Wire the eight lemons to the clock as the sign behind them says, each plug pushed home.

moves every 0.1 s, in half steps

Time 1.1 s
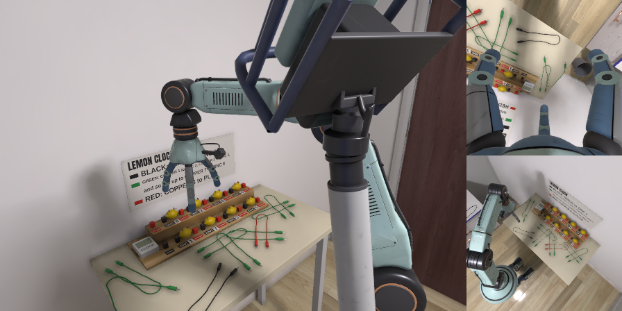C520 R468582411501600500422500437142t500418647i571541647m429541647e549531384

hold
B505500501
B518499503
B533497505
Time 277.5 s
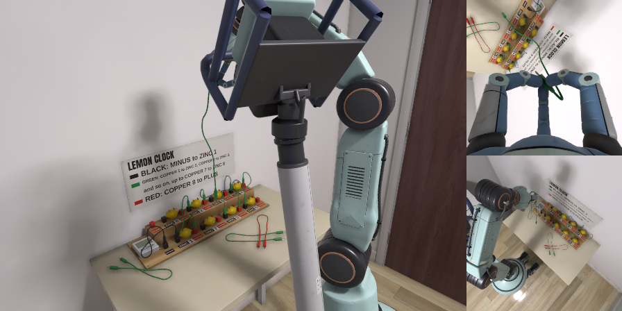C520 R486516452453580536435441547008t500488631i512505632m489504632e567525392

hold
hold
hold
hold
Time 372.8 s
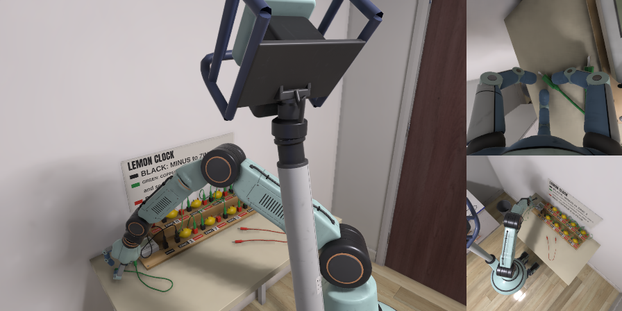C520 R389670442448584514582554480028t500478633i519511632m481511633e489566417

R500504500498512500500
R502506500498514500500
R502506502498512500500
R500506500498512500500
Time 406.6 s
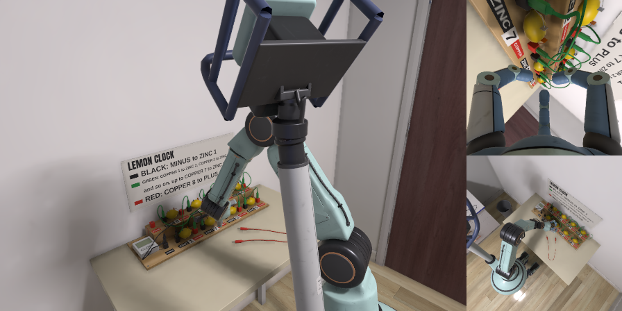C520 R481648498503555583508417555033t500472635i519511632m481511632e521541421

R540466493461554515500t500504498
R542478499456554523500
R543490505453554530500
R543502507450552534500
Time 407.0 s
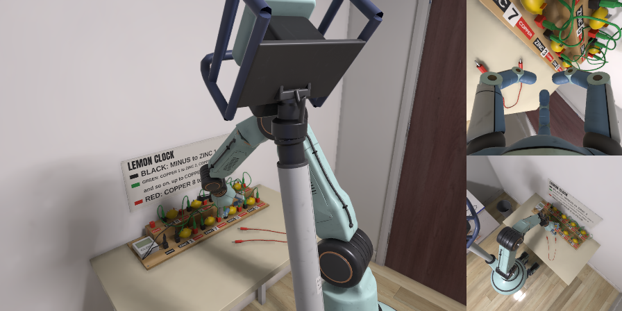C520 R492643496523581553547442567029t500478632i519511632m481511632e529537421

R541512505450550538500
R537520506453546544500
R535528504457544547500
R533534504460546553500
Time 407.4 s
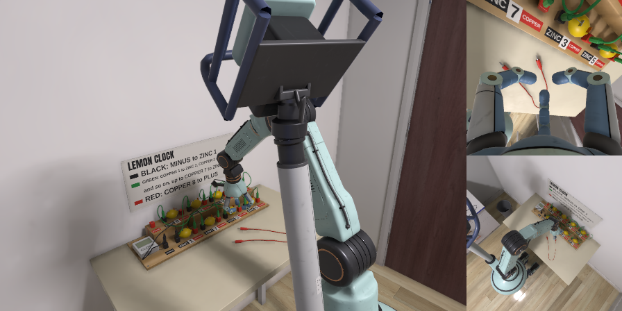C520 R499648496506599515581486557029t500478632i519511632m481511632e535537427

R532538502464546554500
R532540502470548556500
R532540500478550553500
R532542500483548546500
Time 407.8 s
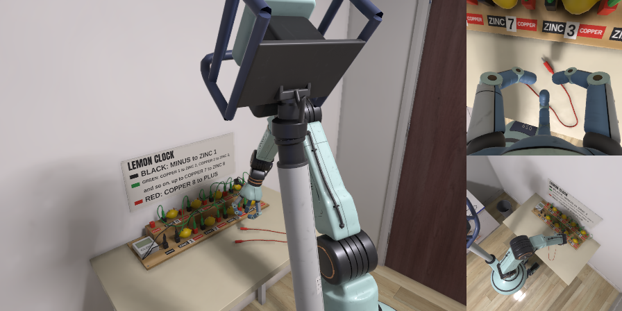C520 R505655496472596497592527528029t500478632i519511632m481511632e541539435

R528540499488544538500
R524538499491536529500
R520530498494528519500
R512518499497516508500
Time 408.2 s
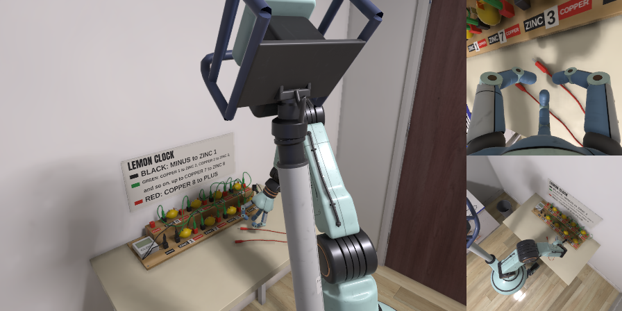C520 R510664496448585503585552495029t500478632i519511632m481511632e546542441

hold
hold
hold
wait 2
R498498500
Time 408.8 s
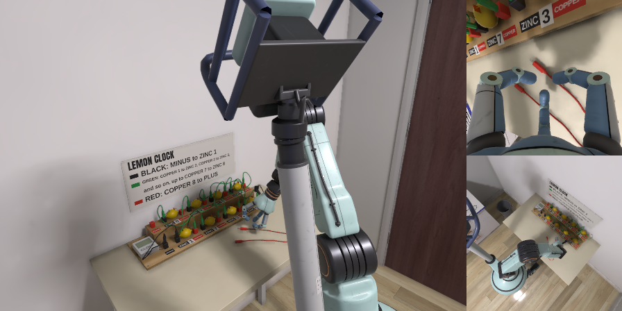C520 R511664496447585504584553493029t500478632i519511632m481511632e546542441

hold
hold
R498502500
R484506500500498502500
R468512502
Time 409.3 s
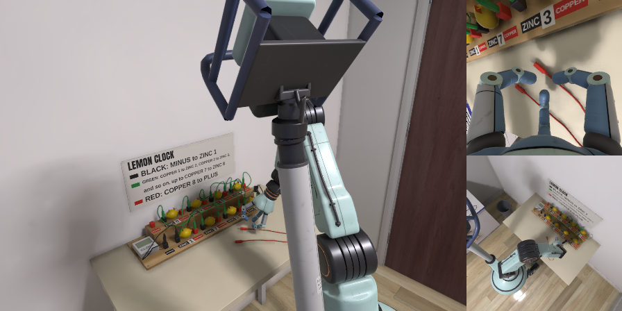C520 R509665496446584503584554494029t500478632i519511632m481511632e545543442

R460520501500498502500
R464526500500498500500
R476528501500498500500
R486528502
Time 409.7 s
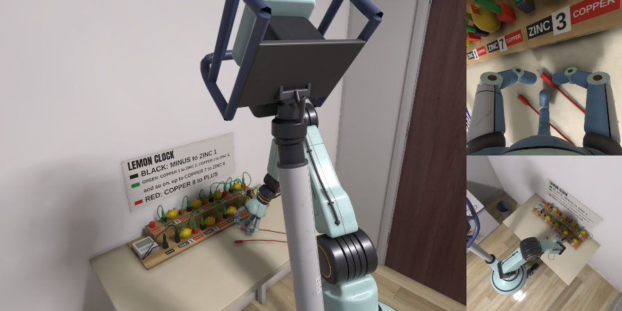C520 R502670496446584502584554495029t500478632i519511632m481511632e542546445

R494522501
R500514500
R500512500
R498512500i500503502m500502502
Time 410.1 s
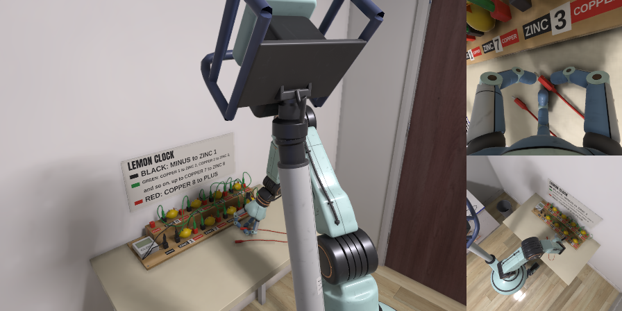C520 R502672496446584503584554495026t500478632i519508631m481508631e541547447

Rm500503502
Rm500504502
Rt500505500i496501502m504501502
hold
Rt500505500i496500501m504500501
Rt500504500i495500501m505500501
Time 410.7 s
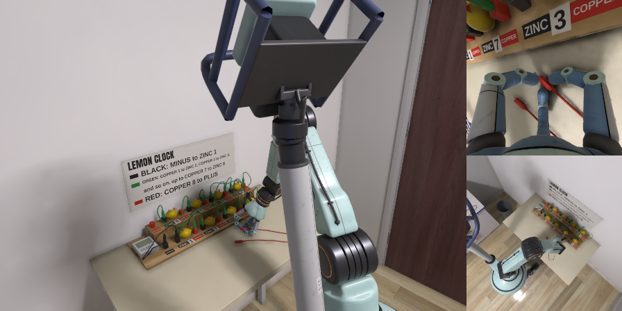C520 R502672496447585503584553495019t500483632i516507632m483507632e541547447

Rt500504501i495500501m505500501
Rt500504500
Rt500504500i495500501m505500501
Rt500499499i495500500m505500500
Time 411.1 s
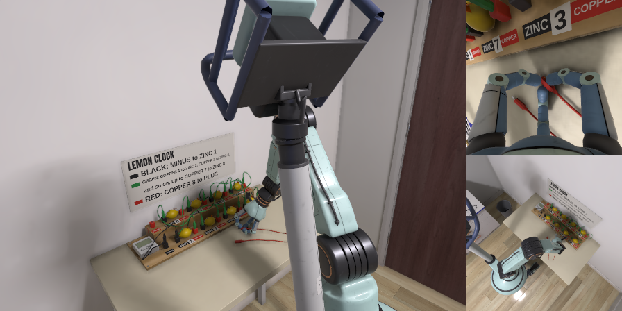C520 R501672496446584503584554495012t500486633i513505632m487505632e541548447

Rt500499500i499502500m505500500
Rt500501499i497501499m503501499
Rt500505498i494500497m505500497
Rm506500496
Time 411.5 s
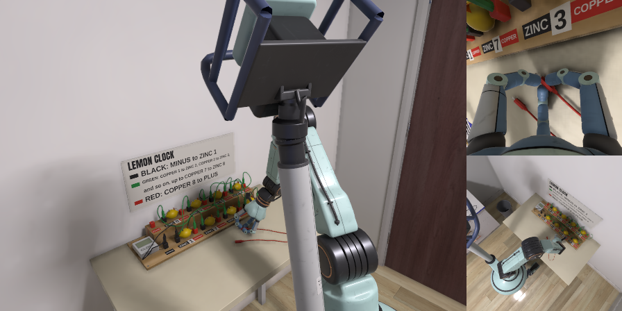C520 R501672496446584503584554495010t500486632i512504632m489503632e541548447

Rt500506497i492499496
Rm507499496
Rt500506497i491498495m508498495
Rm509498495
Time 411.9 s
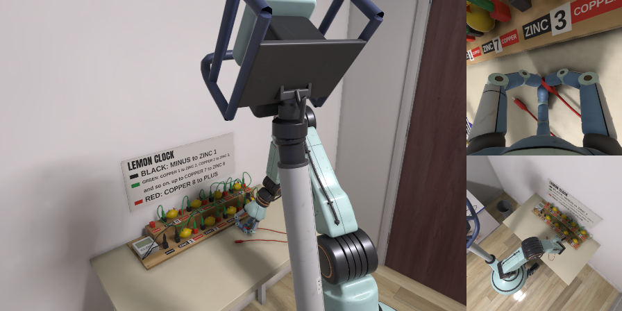C520 R501672496446584503584554495009t500487632i512504632m489504632e541548447

Rt500507496i490497494m509497494
hold
Rt500503498i495499497m505499497
Rt500499500i501500500m500501500
